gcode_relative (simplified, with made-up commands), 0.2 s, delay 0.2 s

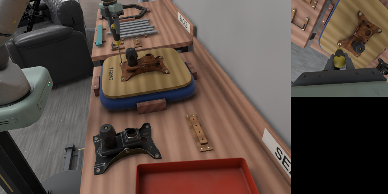R 448 309 258, 0 0 -100, 63 -78 0, 31. Base. Camera 492 -770 624, 4 81 -58, 99 -13 -11

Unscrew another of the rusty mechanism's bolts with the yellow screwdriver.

G91 G1 X0.0 Y0.0 Z2.3 A0.0 B0.1 C-17.8 S21.4
